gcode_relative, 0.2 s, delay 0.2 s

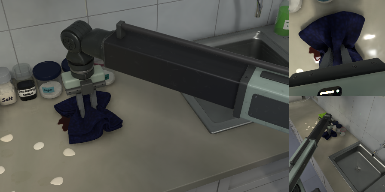R 674 535 873, -1 -1 -100, 1 -100 1, 23. Camera -135 672 1614, 71 -28 -65, -36 -93 0

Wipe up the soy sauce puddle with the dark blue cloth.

G91 G1 X-9.6 Y22.4 Z0.0 A0.0 B0.0 C0.0 S13.9
